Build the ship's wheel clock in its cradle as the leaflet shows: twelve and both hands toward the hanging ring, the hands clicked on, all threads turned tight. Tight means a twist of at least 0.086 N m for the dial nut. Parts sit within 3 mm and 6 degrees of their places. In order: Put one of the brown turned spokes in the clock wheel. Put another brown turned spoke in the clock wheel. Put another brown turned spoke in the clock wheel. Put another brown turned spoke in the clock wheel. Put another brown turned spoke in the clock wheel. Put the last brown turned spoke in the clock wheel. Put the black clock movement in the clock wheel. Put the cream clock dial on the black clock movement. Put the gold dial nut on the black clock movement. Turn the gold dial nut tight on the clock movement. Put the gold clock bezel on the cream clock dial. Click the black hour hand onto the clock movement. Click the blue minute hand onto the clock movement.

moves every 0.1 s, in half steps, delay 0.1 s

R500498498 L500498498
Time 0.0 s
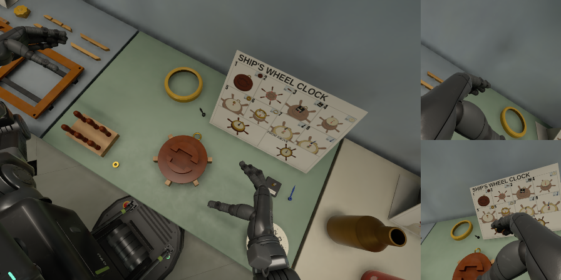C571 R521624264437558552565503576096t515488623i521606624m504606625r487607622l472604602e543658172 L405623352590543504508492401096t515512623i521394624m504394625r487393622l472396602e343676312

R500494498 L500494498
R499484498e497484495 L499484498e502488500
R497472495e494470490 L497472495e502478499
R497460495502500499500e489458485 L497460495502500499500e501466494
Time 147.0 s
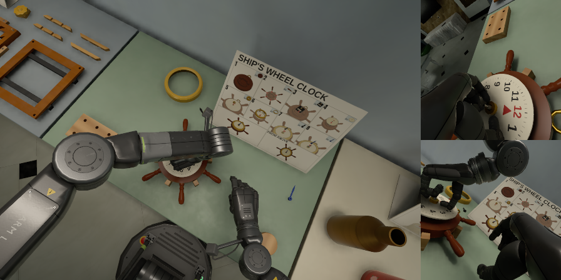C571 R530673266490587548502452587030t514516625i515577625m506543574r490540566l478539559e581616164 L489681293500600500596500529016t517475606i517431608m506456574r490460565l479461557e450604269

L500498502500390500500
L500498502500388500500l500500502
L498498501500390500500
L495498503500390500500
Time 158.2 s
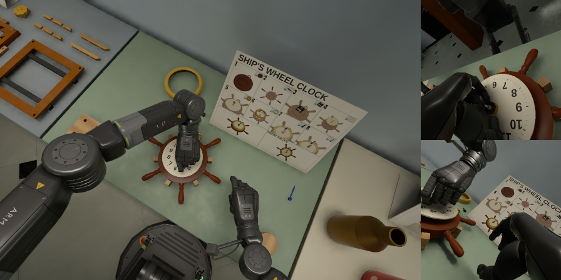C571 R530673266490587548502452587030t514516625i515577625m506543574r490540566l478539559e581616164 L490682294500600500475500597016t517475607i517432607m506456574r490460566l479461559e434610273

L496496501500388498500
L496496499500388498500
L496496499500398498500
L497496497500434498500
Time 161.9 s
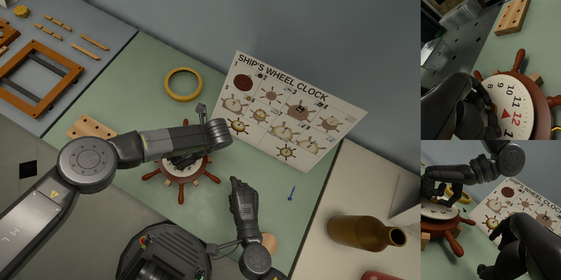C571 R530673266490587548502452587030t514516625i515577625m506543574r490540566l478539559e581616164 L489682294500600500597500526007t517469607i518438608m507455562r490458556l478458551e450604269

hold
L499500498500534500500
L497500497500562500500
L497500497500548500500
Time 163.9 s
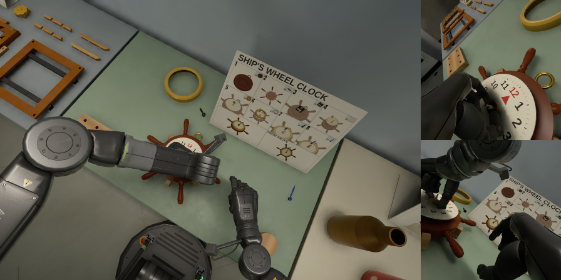C571 R530673266490587548502452587030t514516625i515577625m506543574r490540566l478539559e581616164 L488682293500600500580500440007t521469606i518438608m507455562r490457556l478458551e441595275

L501500502500562500500
L502498500500550500500t498480488
hold
hold
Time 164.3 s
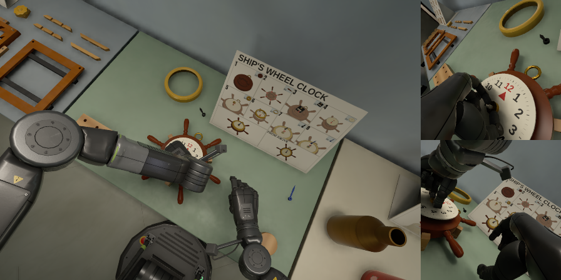C571 R530673267490587548502452587030t514516625i515577625m506543574r490540566l478539559e581616164 L488682293500600500559500419007t521468606i518438608m507455562r490457556l478458551e437592277

hold
Lt498489495i502512493
L502498499500500498500t500501500i500501500
L502498499500498498500i500499500
Lt500502500i500498500
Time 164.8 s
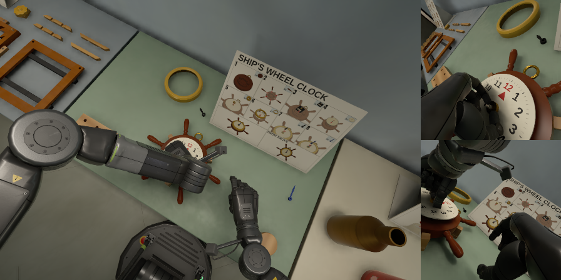C571 R530673267490587548502452587030t514516625i515577625m506543574r490540566l478539559e581616164 L488682294500600500560500420008t521469606i518437609m507455562r490457556l478458551e437592277

L500498498500498500500t500503501i500498500
L499498498500490500500t500504500i500498500
L498498500500454500500t498504500i499495499m500501504r500501502l500502503
L500500500500416500500m500501506r500502506l500501503
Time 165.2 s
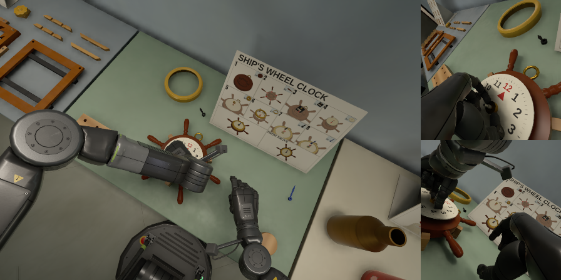C571 R530673266490587548502452587030t514516625i515577625m506543574r490540566l478539559e581616164 L488682294501600500571499429014t520473606i517434608m507455563r490458557l478458551e439593276

L502498499500394500500t497501500m500500507l501502506
L501498496500390500500i500500499m500500506l501501503
L499498498500394500500i500501500m500500505r500500502l500500502
L498498500500392500500m500501504r500500502l500500502
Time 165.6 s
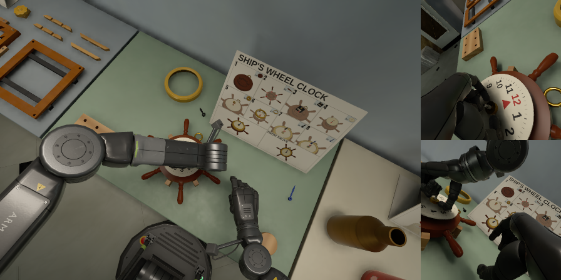C571 R530673266490587548502452587030t514516625i515577625m506543574r490540566l478539559e581616164 L489682293501600500600499500016t517474606i517431607m507456572r490459562l478460556e448602271

L500498500500392500500r500500502
L500498500498400500500r500500502
L498498501500438500500r500500502l501500501
L496498501500476500500
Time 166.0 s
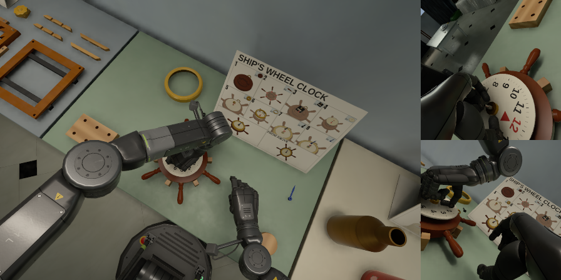C571 R530673266490587548502452587030t514516625i515577625m506543574r490540566l478539559e581616164 L490682293500600500580500560015t517474606i517431608m507457574r490459565l478460558e453607266

Ll500500501
L496498499l500501501
hold
Lt500498500i500503500
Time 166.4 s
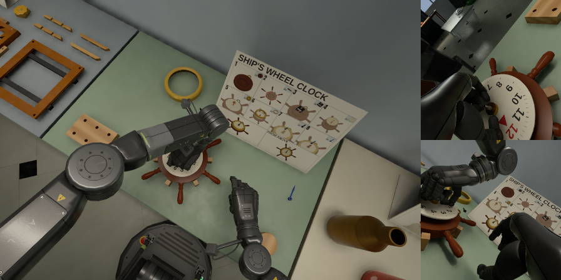C571 R530673266490587548502451587030t514516625i515577625m506543574r490540566l478539559e581616164 L489682293500600500577500564015t517474606i517431608m507457574r490460566l478461559e453607266

L498498501500502500500t500495500i501505500
hold
L498498501500504500500i501505500
L496498499t500501500i500505500
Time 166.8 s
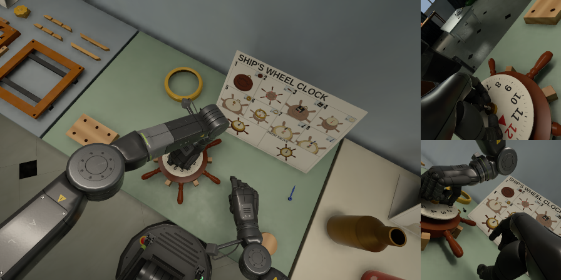C571 R530673266490587548502452587030t514516625i515577625m506543574r490540566l478539559e581616164 L489682294500600500578500563009t517470607i518436608m507457574r490460566l478461559e454607266

Lt500500499i500503499
L496498499500510498500t501490495i502510494m500500498r500500498l501499498
L498498500500548498500t502481490i504517489m500500497r500500497
L496496499502580500500t502480489i504518488m500500497l501500497
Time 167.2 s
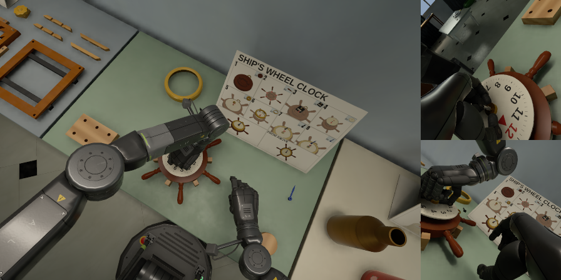C571 R530673266490587548502452587030t514516625i515577625m506543574r490540566l478539559e581616164 L489682294501600500583500556007t518470606i518438607m507457573r490460565l479461558e452606267

L496496499502562500500t501478488i505522487m500500497r500500497l500500498
Li505522486m500500497r500500497l500500498
Lm500500497l500500498
Lm500500497r500500497l501499498
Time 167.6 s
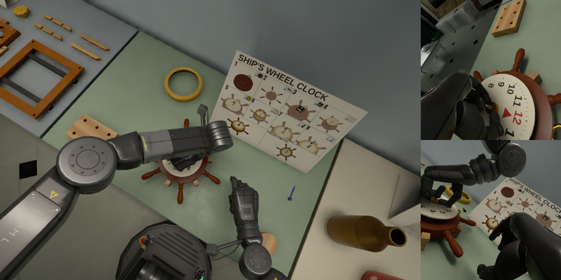C571 R530673266490587548502451587030t514516625i515577625m506543574r490540566l478539559e581616164 L489682293501600500597499525007t521469607i518437608m507457569r490460561l479460555e450604269

L497500503500506500500
L495500503500534500500i505523485m500500497r500499497l500499498
L495500503500560500500
L496500501500546500500
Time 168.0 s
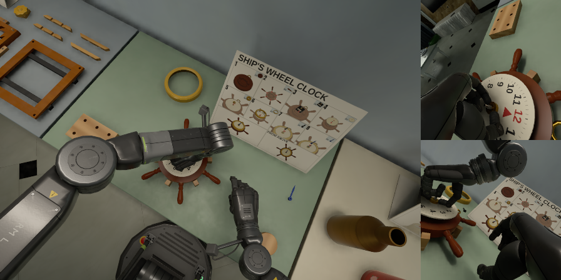C571 R530673266490587548502451587030t514516625i515577625m506543574r490540566l478539559e581616164 L489682294500600500600500509007t521469607i518437609m507457565r490459558l479459553e448602270

L498498500500518500500t498479487m500499498r500499498l500499498
hold
hold
L498498501500534500500i505522484m500499499r500498499
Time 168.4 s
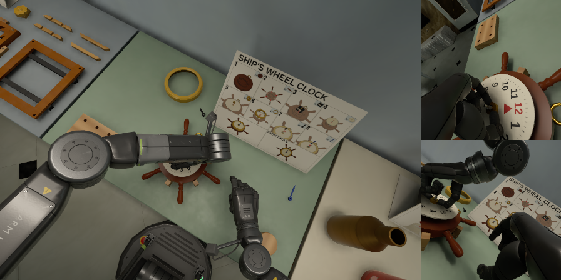C571 R530673266490587548502452587030t514516625i515577625m506543574r490540566l478539559e581616164 L489682293500600500600500495007t521468606i518438609m507456563r490458556l478458551e447601271

L498500501500562500500
L496500501500548500500
hold
L498500500500504500500
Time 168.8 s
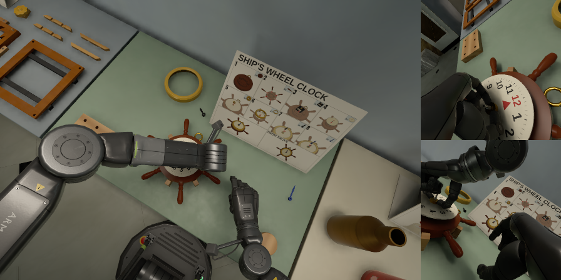C571 R530673266490587548502451587030t514516625i515577625m506543574r490540566l478539559e581616164 L489682294500600500594500466007t522468607i518438609m507455562r490457555l478458551e444598273

hold
Lt498484491i504518488
L498500500500500500500t498494498i501507497
L498500500500498500500t500501500i500499500
Lt500502500
L498500500500498500500t501503500i500498500
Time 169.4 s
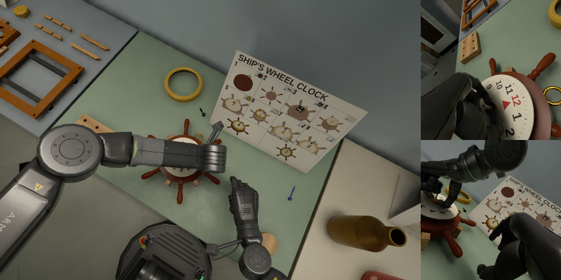C571 R530673266490587548502452587030t514516625i515577625m506543574r490540566l478539559e581616164 L489682294500600500594500467008t522469606i518437609m507455562r490457555l478458551e445599273

Lt500503500i500498500
L499498498500490500500t499505501i499494500m500501502r500501501l500501501
L499498498500454500500t497503500i499494500m500501506r500501502
L500498500500414498500t496502500i499495499m500502507r500502506l501502505
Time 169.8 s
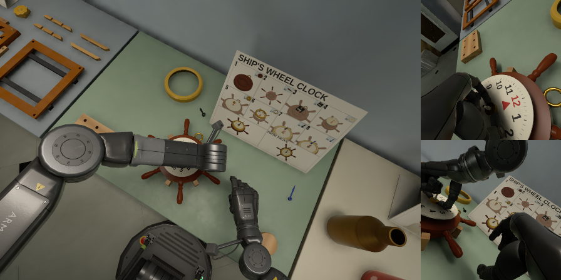C571 R530673266490587548502451587030t514516625i515577625m506543574r490540566l478539559e581616164 L489682294500600500598500481015t521474607i517432608m507456565r490457556l478459551e446600272

L500498500500396500500i500497499m500501507r500501504
L500498500500400500500i500500499m500500506r500502506l501502504
L499498498500436500500i500502500r500501505l500501504
hold
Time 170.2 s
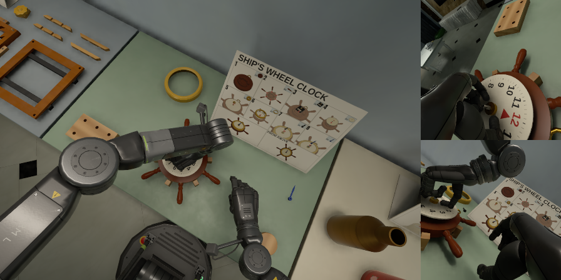C571 R530673266490587548502452587030t514516625i515577625m506543574r490540566l478539559e581616164 L489682294500600500589500545016t518475607i517430607m507457573r491460564l479461557e452606267

Ll500499503
Lr500500501
hold
hold
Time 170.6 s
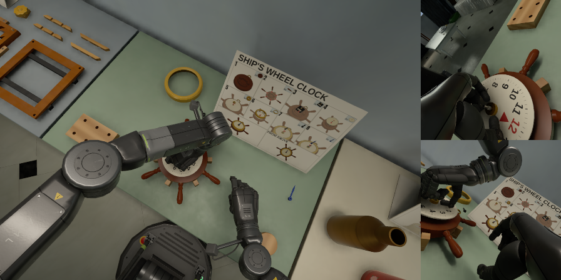C571 R530673266490587548502452587030t514516625i515577625m506543574r490540566l478539559e581616164 L489682294500600500589500546015t518474607i517432608m507457574r490460566l479461560e452606267

Lt500495500i501505500
L498498500500502500500
Li501505500
L498498500500504500500i500505500
Lt500499500i499500500
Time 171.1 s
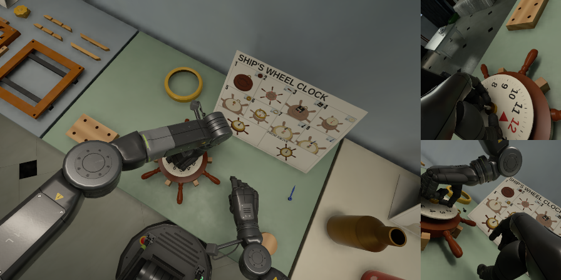C571 R530673266490587548502452587030t514516625i515577625m506543574r490540566l478539559e581616164 L489682294500600500590500544008t518470607i518437608m507457574r491460566l479461560e452606267

L498498500500506498500t500499498i501504498l500500499
L498498500500526498500t501490494i503512493m500500498r500500498l500500498
L496498499500550500500t502482490i504519488m500500497r500500497l501500497
L496496499500560500500t502480490i504520488m500500497
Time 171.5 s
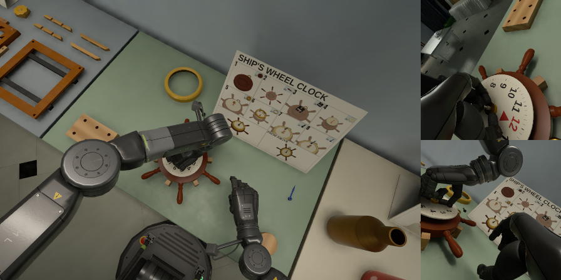C571 R530673266490587548502452587030t514516625i515577625m506543574r490540566l478539559e581616164 L489682294500600500597500526008t519469606i519437607m507456572r491460564l479460558e450604269

L496496501500562500500t501479489i504522487m500500497r500500497l501499497
L498498501500564500500t500478488m500500497r499500497
L498498500500560500500t499478487i505523485m500500497l500500498
L498500500500536500500t498479487m500500497r500500497l500500498
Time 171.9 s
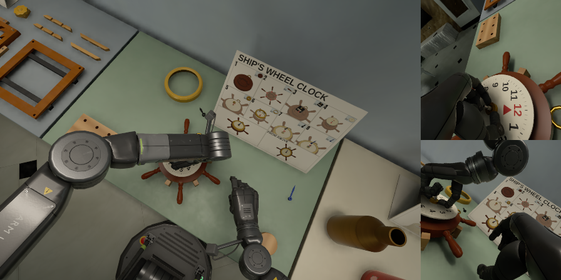C571 R530673266490587548502451587030t514516625i515577625m506543574r490540566l478539559e581616164 L489682294500600500599500487006t522468607i518437608m507456569r490460561l479460555e446600272

L498500501500514500500
Lm500500497r500499497l500499498
hold
Lt498484492i504518489l500500499
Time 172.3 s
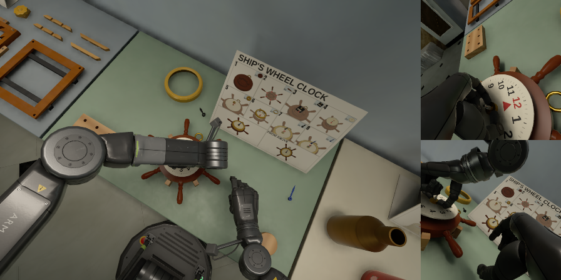C571 R530673266490587548502451587030t514516625i515577625m506543574r490540566l478539559e581616164 L489682294500600500597500475006t522468606i518438608m507456565r490459558l478459553e445600272

L498500500500498500500t499494497i501507497m500500501r500500501l500501500
Lt500501500i500499500m500500502r500501501l500501501
L498500500500498500500t500502500
L498498500500498500500t501503501i500498500
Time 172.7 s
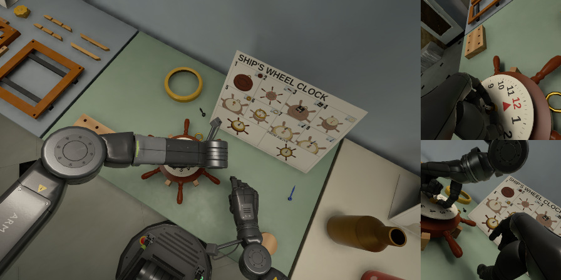C571 R530673266490587548502452587030t514516625i515577625m506543574r490540566l478539559e581616164 L489682294500600500597500476008t522469606i518437609m507456566r490460558l478460553e445600272

Lt500503501i500498500
L498498500500498500500t499505500i499494500m500500501r500500501l501500501
Lt497503499i499496499m500500504r500500503l501501503
Lt497502499m500500506r500500504l501501504
